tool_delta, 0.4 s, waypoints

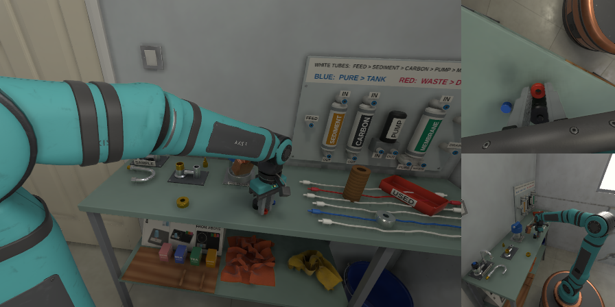R 125 477 519, 0 100 0, -84 0 -54, 22. Camera 501, 1 47 88, 100 -3 0

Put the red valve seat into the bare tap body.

R447534453500500481497
